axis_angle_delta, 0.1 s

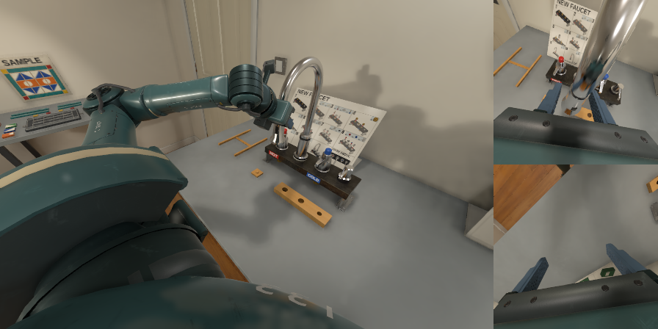R 418 -308 394, 0 1 -100, 42 91 1, 110. L 472 334 309, 77 13 -63, 17 -99 0, 52. Base. Head 47 40. Camera 87 62 534, 52 56 -64, 73 -68 0

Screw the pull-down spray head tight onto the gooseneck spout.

right position: 0.0 0.0 0.0
left position: 0.0 -0.1 0.1; rotation: -0.01 -0.01 -1.00 21.2
base: 0.0 0.0 0.0
head: -0.2 0.0
